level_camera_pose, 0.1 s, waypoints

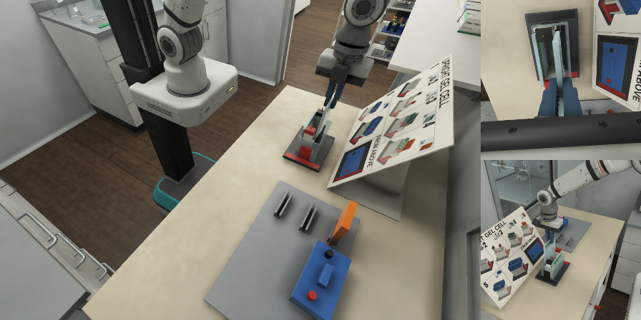R 240 354 504, -1 100 -1, 85 0 -53, 6. Base. Camera 550, 0 76 65, 100 0 0
R560588376499600499585500447006 B500500500

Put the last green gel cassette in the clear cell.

R560588376500600499585500447000
